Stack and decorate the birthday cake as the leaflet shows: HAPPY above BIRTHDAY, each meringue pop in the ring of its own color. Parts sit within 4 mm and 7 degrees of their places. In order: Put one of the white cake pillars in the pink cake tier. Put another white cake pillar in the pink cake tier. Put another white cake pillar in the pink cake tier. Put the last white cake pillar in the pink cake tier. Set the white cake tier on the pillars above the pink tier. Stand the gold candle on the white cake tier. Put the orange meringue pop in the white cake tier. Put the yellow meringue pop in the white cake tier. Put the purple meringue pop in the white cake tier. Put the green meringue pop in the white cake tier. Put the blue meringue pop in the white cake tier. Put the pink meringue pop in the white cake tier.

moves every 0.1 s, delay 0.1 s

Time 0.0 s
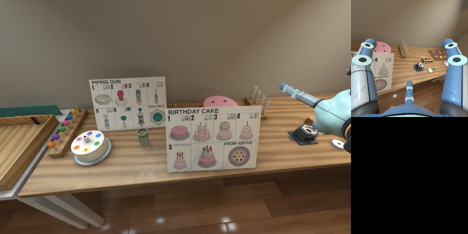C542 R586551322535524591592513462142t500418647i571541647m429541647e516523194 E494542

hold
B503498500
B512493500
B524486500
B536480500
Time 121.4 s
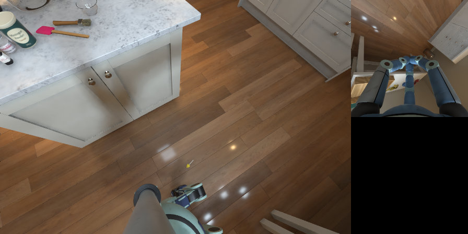C568 R630572283540586532567448554000t500493647i507504647m494504647e542509204 E575569

B484525576
B485524573
B486522568
B486521565
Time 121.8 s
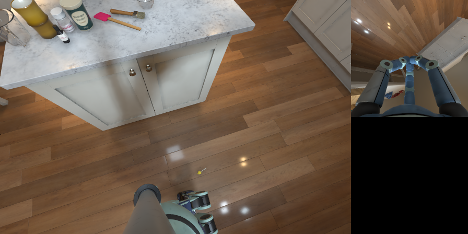C569 R630572283540586532567448554000t500493647i507504647m494504647e542509204 E575569

B487521563
B488519557
B489517552
B490516549
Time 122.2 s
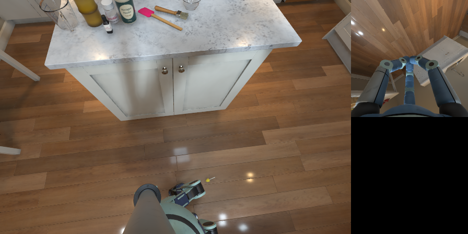C569 R630572283540586532567448554000t500493647i507504647m494504647e542509204 E575569

B491515545
B493513538
B494511533
B495509528
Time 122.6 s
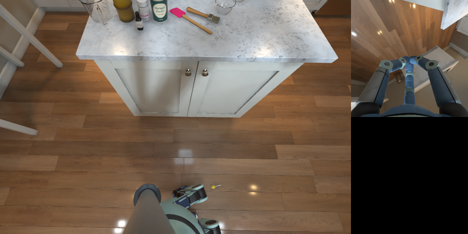C569 R630572283540586532567448554000t500493647i507504647m494504647e542509204 E575569

B495507522
B496505517
B498504511
B499502505
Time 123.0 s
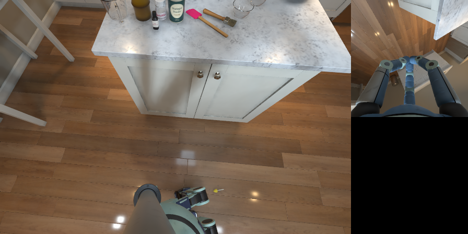C568 R630572283540586533566448554000t500493647i507504647m494504647e542509204 E575569

hold
hold
hold
hold
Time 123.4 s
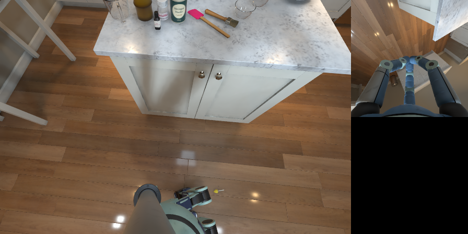C568 R630572283540586533566448554000t500493647i507504647m494504647e542509204 E575569

hold
R500502500
R500507500e500506500
R500513500e501513500
R500518500e501519500
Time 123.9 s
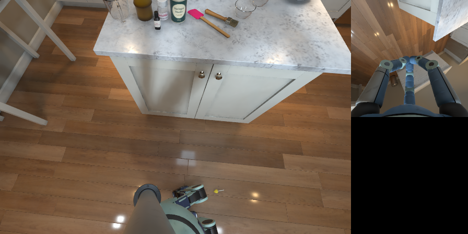C568 R630572283540586533567448554000t500493647i507504647m494504647e542511204 E575569

R500522500e501520500
R500528500e502521500
R501524500e502520500
R501521500e502520499
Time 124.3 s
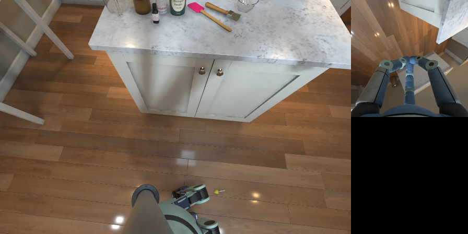C568 R629574283540586533566448554000t500493647i507504647m494504647e541511204 E575569

R500520500e502520499
R500522500e502521499
R501519501e502521499
R501520500e503521499
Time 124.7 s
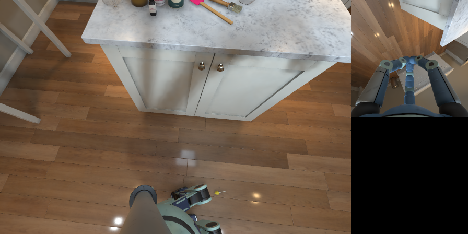C568 R627574282540586533567448554000t500493647i507504647m494504647e540510203 E575569

R500521500e502521498
R500520500e502521498
R500519500e503522498
R500520500e503522498
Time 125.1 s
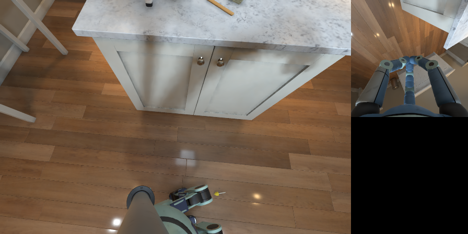C568 R624573281540586533566448554000t500493647i507504647m494504647e538510201 E575569

R499520500e502521498
R499519500e502520498
R499519500e502519498
R499517500e501517498
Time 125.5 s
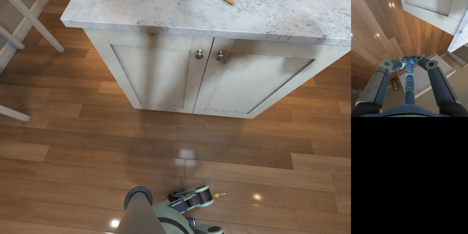C568 R621572281540586533566448554000t500493647i507504647m494504647e536509199 E575569

R499514500e501515498
R499510500e500511499
R500505500
hold
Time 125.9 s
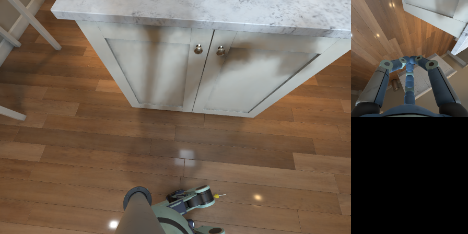C569 R619571280540586533566448554000t500493647i507504647m494504647e534507198 E575569

R500501500
hold
hold
B499500500
B492505500
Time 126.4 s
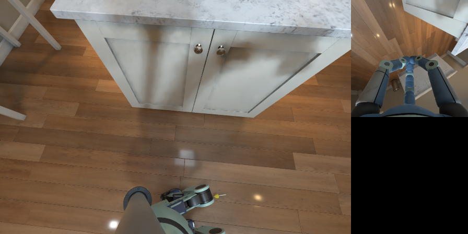C568 R619571280540586533566448554000t500493647i507504647m494504647e534507198 E575569

B479513500
B468519500
B465521500
B471517500
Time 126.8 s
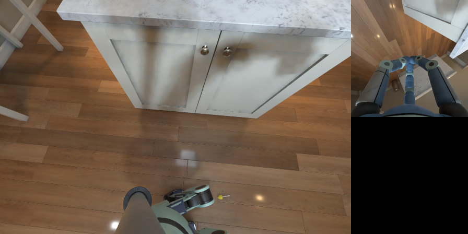C569 R619571280540586533566448554000t500493647i507504647m494504647e533507199 E575569

B484510500
hold
hold
hold
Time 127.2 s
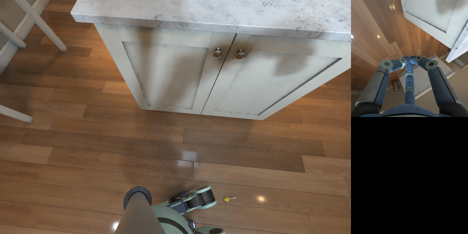C568 R619571280540586533566448554000t500493647i507504647m494504647e534507198 E575569

hold
hold
hold
R507515504498496499500t500503498
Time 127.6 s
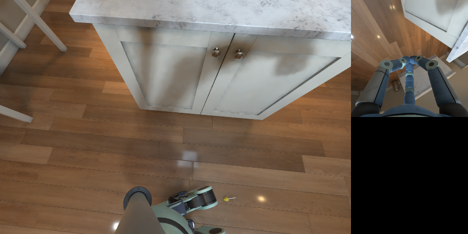C568 R619571280540586533566448554000t500493647i507504647m494504647e534507198 E575569

R515531509495491498500t500500499i498499499m502499499
R520542511493488498500t500496500i502501500m499501500
R521546510493487497500t500493500i506503500m495503500
R520550508494486496500i505503500m495503500
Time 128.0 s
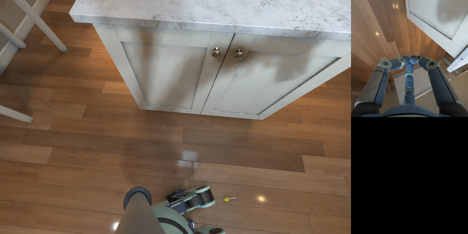C568 R627588284538587531555452569004t500489646i508505647m492505647e543513206 E575569

R519550506494487497500t500495500i505503500m495503500
R518551504493487497500t500497500m496502500
R517553503493487497500t500496500i504503500m496502500
R516552501494487497500i503502500
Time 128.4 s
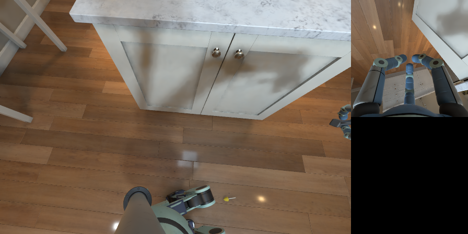C569 R634610287535589529538458583016t500484646i513508647m487508647e554522214 E575569

R515552499495487497500t500496500i504502500m496502500
R513552497495488497500
R512552495494488497500t500497500i504502500m496502500
R510553494494488497500
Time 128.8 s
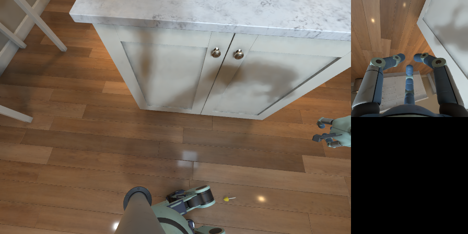C568 R640633286533590528519464591024t500480646i517510646m483510647e563533220 E575569

R510553492494488497500t500496500i503502500m496502500
R508553491495488497500t500497500
R506553489495488497500t500496500i503502500m496502500
R505553487495488497500
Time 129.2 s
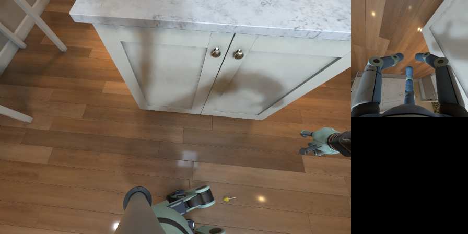C568 R644657282531591527500472596032t500476646i520512647m479512647e572545224 E575569

R503552486495489497500t500496500i504502500m497502500
R502553484494489497500
R501552484494489498500t500497500i503501500m498501500
R499552483495489498500i502501500m498501500
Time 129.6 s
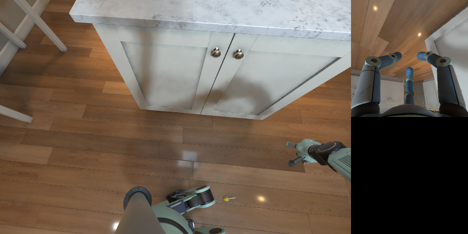C568 R645680275530592524483480597040t500472646i524514647m476514647e579559225 E575569

R497551481495489498500
R495551479495489497500
R494549479495489497500
R492549477495489498500
